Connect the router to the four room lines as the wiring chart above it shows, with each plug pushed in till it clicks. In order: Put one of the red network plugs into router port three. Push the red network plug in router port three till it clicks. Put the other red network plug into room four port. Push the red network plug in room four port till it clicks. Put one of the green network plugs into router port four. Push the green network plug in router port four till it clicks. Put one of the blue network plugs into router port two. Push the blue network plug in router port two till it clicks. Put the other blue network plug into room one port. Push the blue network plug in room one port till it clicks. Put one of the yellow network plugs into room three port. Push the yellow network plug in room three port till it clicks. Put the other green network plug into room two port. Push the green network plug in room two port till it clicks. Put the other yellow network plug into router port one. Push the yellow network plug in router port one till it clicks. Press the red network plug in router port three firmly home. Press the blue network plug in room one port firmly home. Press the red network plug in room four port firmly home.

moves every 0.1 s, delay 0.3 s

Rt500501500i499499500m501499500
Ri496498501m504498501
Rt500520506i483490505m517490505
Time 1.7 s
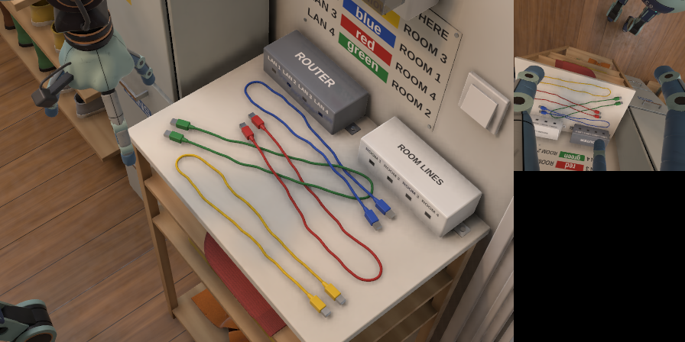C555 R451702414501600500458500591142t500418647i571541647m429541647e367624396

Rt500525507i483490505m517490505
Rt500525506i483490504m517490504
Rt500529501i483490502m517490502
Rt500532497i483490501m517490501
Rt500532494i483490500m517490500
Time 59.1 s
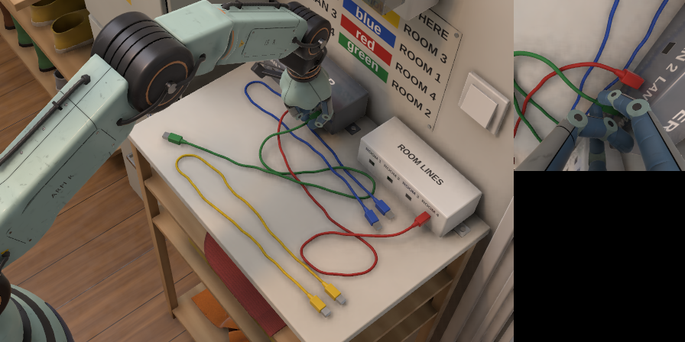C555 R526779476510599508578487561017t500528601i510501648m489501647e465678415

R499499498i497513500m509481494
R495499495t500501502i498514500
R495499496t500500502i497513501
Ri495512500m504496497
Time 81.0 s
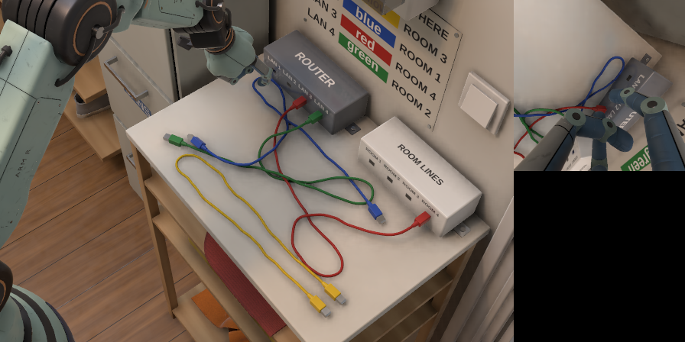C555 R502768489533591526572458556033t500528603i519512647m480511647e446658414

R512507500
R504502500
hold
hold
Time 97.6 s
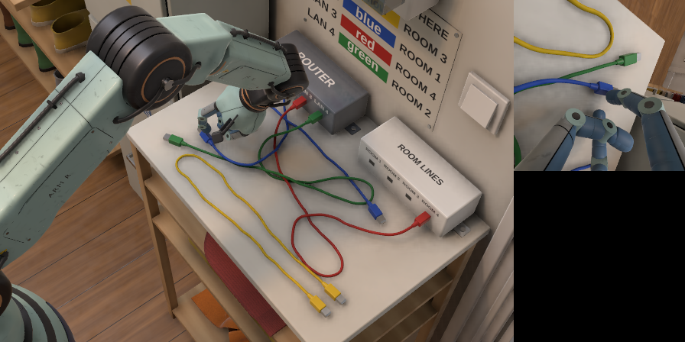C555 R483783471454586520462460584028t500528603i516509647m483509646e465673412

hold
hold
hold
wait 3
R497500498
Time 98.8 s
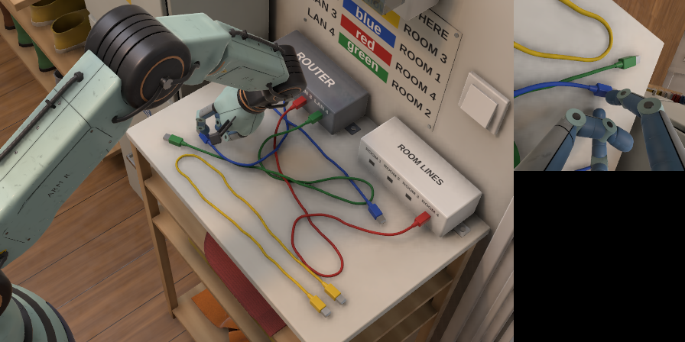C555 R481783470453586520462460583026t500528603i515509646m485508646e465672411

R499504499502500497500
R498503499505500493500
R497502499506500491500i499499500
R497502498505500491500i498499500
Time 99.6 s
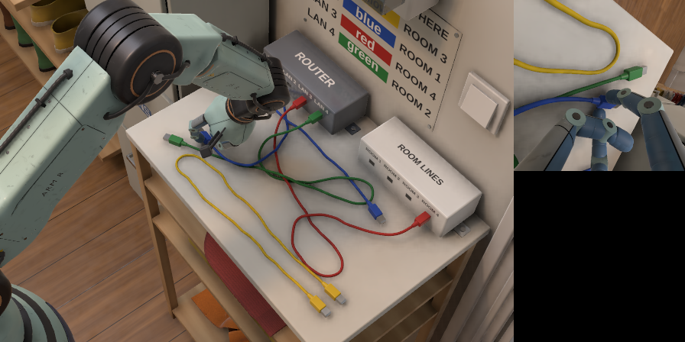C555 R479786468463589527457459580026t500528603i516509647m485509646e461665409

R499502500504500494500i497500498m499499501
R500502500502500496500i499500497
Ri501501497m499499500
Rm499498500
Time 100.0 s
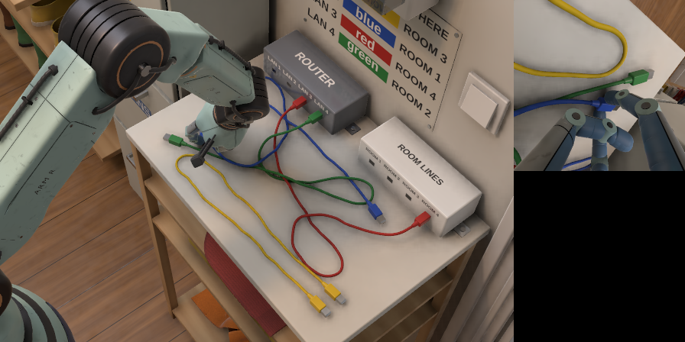C555 R479786468473590533452458577025t500528603i514508647m485509647e459662407

Ri501500500m498497500
Ri501500502
Ri493496501m507493499
Ri493496501m508492498
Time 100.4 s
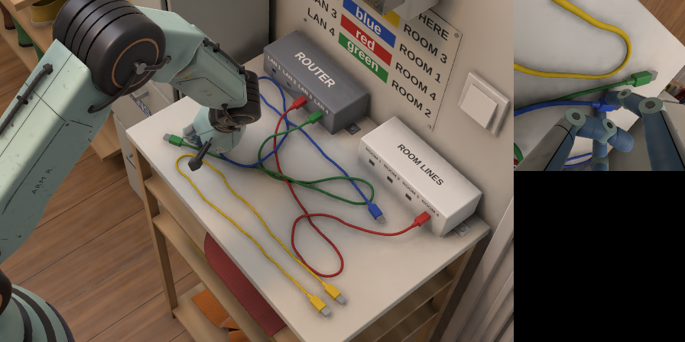C555 R479786468477591535451458576026t500528603i515509645m486509647e458661407

Ri493496500m508492497
Ri490495498
Ri489495497
Ri490495497m507496497
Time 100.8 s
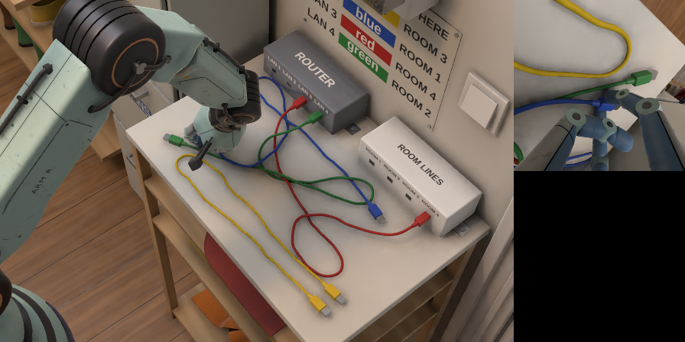C555 R479786468477591535451458576024t500528603i515508648m487508648e458660407

Rm508497497
hold
Ri491495496m508498497
hold
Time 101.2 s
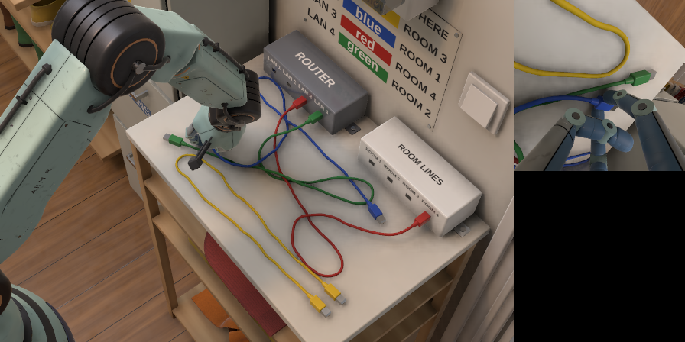C555 R479786468477591535451458576023t500528603i513507649m486505647e458660407

hold
R499492501500501500500i490494495
R499481500500504500500m508499497
R499478500500511500500i491497497
R498482499499517500500
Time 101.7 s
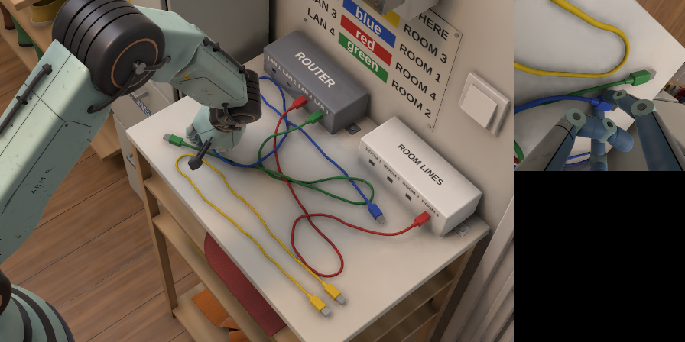C555 R479786467477591535451458576022t500528603i513506649m486505648e458659406

R499487501499520500500i491499497
R502491503500522500500i490498497
R505494506500522500500t500500499
R509495509500521499500
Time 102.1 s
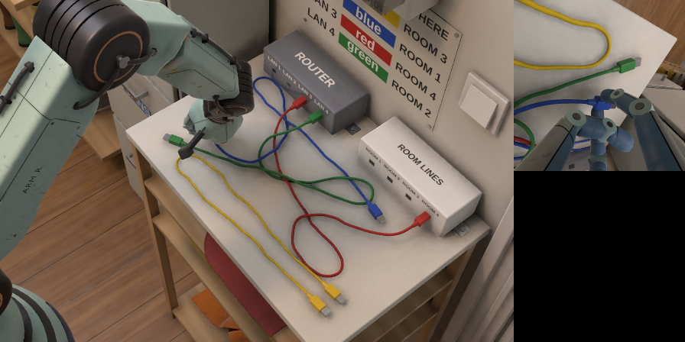C555 R479777467484591539467458584022t500528603i513503649m486505648e452652402

R511497511500521499500
R512499512500522500500
R512500513500522500500
R512501513499521499500
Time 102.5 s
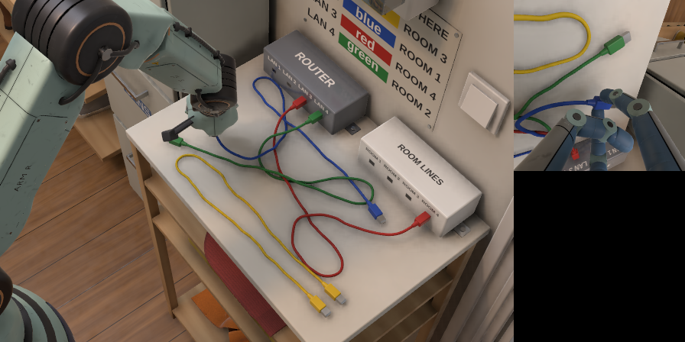C555 R482774471497591542495458591021t500528602i512502649m486505648e449650402

R512501513499521499500
R512501513500522499500
R512501513500522499500
R512502513500521500500
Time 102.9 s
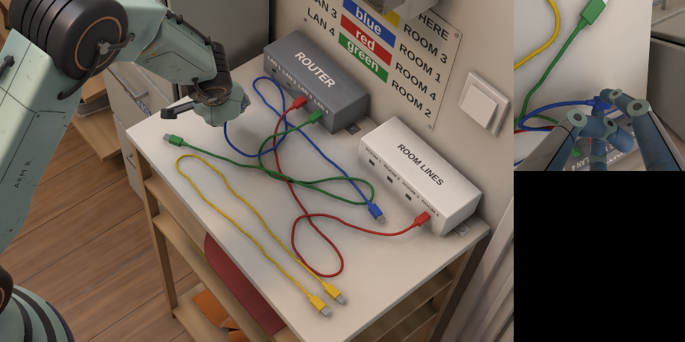C555 R488775476511591540524458588021t500528602i512502649m486506648e448652406

R514502514500522500500
R515504514500522499500
R520506516500520499500
R524509518500516499500
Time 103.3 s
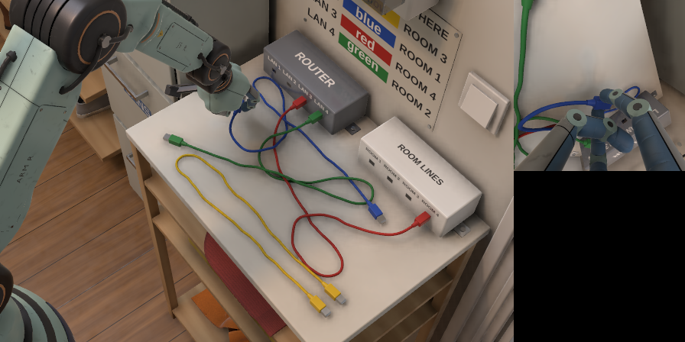C555 R492775481521591536547458578021t500528602i512502649m486505648e447654410

R522509516500512499500
R517508511500508499500
R509505506500504500500
hold
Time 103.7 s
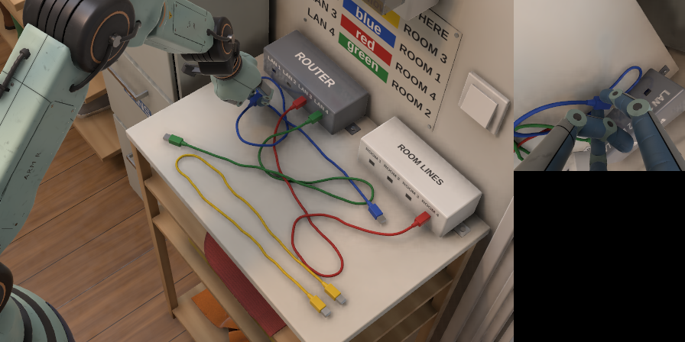C555 R502778489531591527568458560021t500528602i512502649m486505648e450664418

R501500500
hold
hold
R503498503500505499500
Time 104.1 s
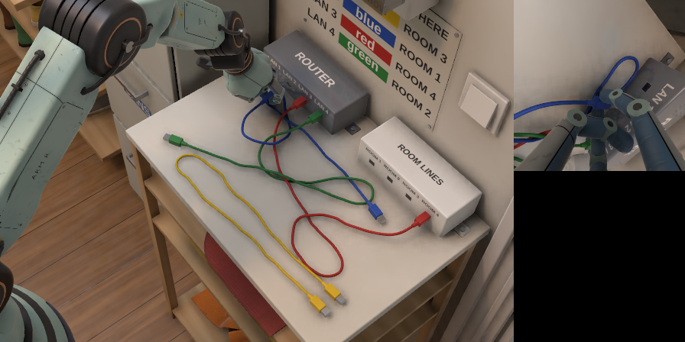C555 R505780491533591526571458556021t500528602i512502649m486505648e451666419

R506497506500510499500
R507497507499512499500
R507498506499511499500
R504499504500507499500
hold
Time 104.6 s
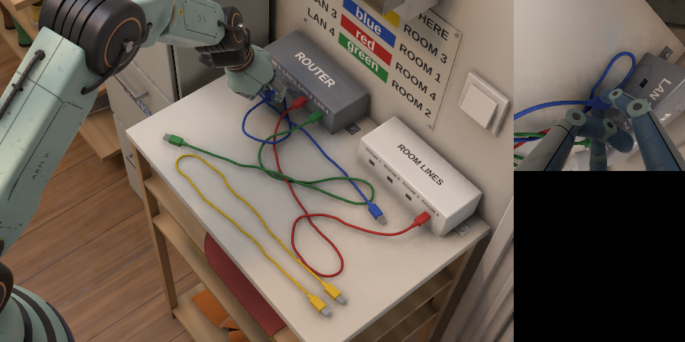C555 R507779492535591523575458551021t500528602i512502649m486505648e450667420

hold
hold
hold
R501500501500500501500
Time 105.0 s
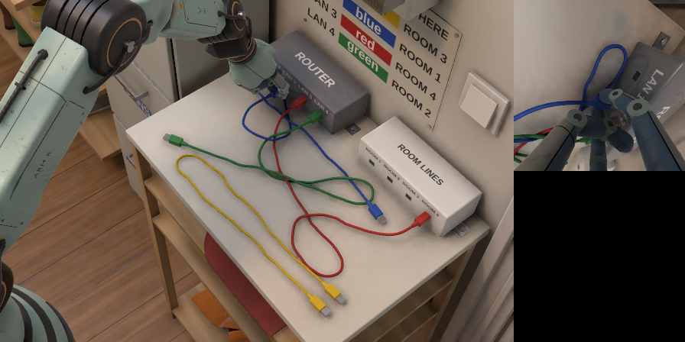C555 R509779494538590519580457543021t500528602i512502649m486505648e450670422

R502500502
R503500502
R503500502
R502500502
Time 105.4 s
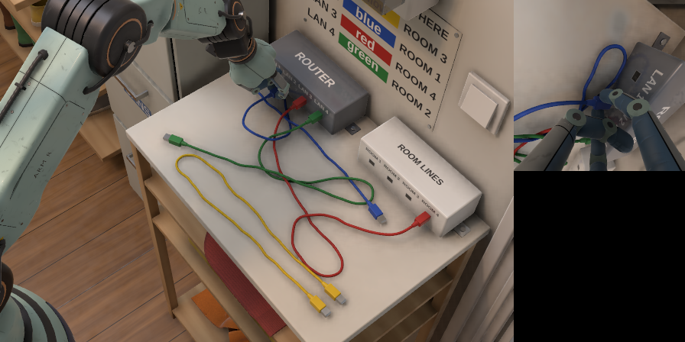C555 R509779494538591519580458543021t500528602i512502649m486505648e450670422

R502500502
R502500502
R502500501
hold
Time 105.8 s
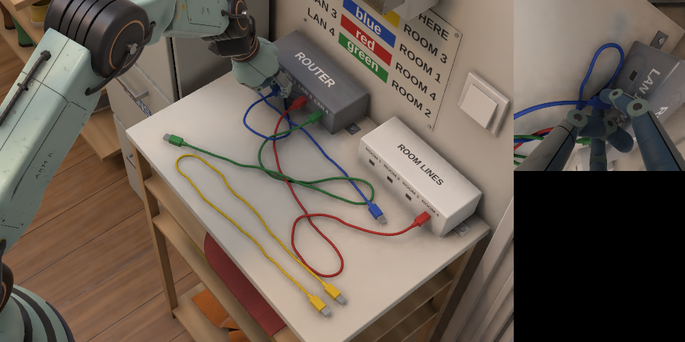C555 R510779495538591519580458543021t500528602i512502649m486505648e451671423

hold
hold
R501500501
R503500502
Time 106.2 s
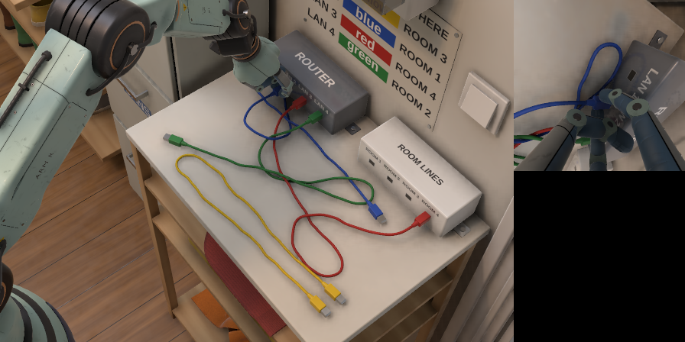C555 R511779495538591519580458543021t500528602i512501649m486505648e451671423

R505500504
R506500504
R506500504
R505500503
hold
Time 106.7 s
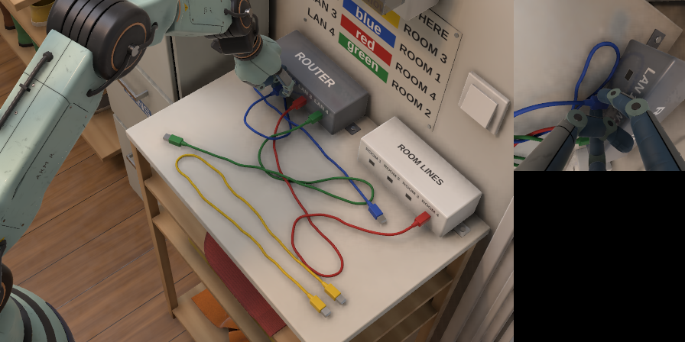C555 R512778496537591519580458543021t500528602i511498648m485503647e451672423

R500501500
R498501498
R498501498
hold
